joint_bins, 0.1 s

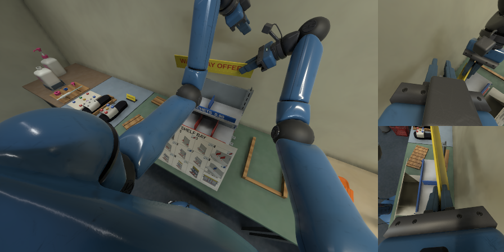R joints -13 75 58 46 -109 114, 692 86 520, 4 71 -70, 96 16 21, 9. L joints 1 75 89 28 -109 -46, 727 131 659, 71 -42 -56, -70 -51 -50, 20. Torso joints 686. Base. Camera 100 37 806, 54 29 -79, 48 -88 0

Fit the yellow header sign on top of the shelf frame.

130 132 116 127 131 127 0 128 128 127 128 129 127 54 128 128 128 128
